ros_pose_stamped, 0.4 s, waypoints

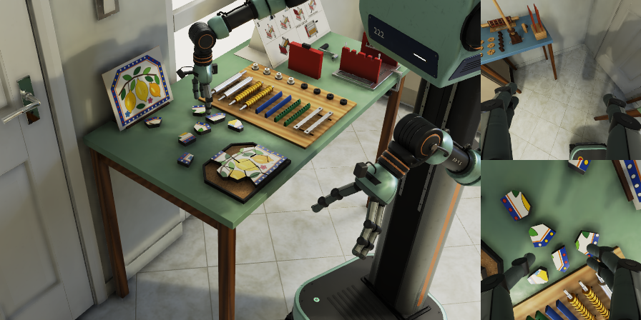R 335 -578 81, 0 0 -100, -20 -98 0, 79, tips 0 -48 146, 12 47 147, -12 48 147. L 464 251 300, 72 1 -70, -6 -100 -8, 126, tips 0 75 145, 12 -74 147, -12 -74 147. Base. Camera 1062 852 1130, -40 -67 -63, -86 51 2
right_pose: {position: {x: 0.3351, y: -0.5785, z: 0.0815}, orientation: {x: 0.995, y: -0.098, z: 0.001, w: 0.000}}
right_gripper: {position: 0.0788}
right_thumb: {thumb_x: 0.0000, thumb_y: -0.0484, thumb_z: 0.1457}
right_index: {index_x: 0.0115, index_y: 0.0470, index_z: 0.1468}
right_middle: {middle_x: -0.0115, middle_y: 0.0479, middle_z: 0.1466}
left_pose: {position: {x: 0.4642, y: 0.2513, z: 0.3005}, orientation: {x: -0.920, y: 0.044, z: -0.388, w: 0.022}}
left_gripper: {position: 0.1261}
left_thumb: {thumb_x: 0.0000, thumb_y: 0.0751, thumb_z: 0.1454}
left_index: {index_x: 0.0115, index_y: -0.0741, index_z: 0.1465}
left_middle: {middle_x: -0.0115, middle_y: -0.0741, middle_z: 0.1465}
base: {forward: 0.0000, left: 0.0000, turn_left: 0.000}

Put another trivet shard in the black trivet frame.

right_pose: {position: {x: 0.3394, y: -0.5797, z: 0.0792}, orientation: {x: 0.995, y: -0.099, z: -0.001, w: 0.000}}
right_gripper: {position: 0.0795}
right_thumb: {thumb_x: 0.0000, thumb_y: -0.0487, thumb_z: 0.1456}
right_index: {index_x: 0.0115, index_y: 0.0466, index_z: 0.1468}
right_middle: {middle_x: -0.0115, middle_y: 0.0475, middle_z: 0.1466}
left_pose: {position: {x: 0.4693, y: 0.2498, z: 0.2988}, orientation: {x: -0.921, y: 0.044, z: -0.386, w: 0.022}}
base: {forward: -0.0184, left: 0.0193, turn_left: -0.048}
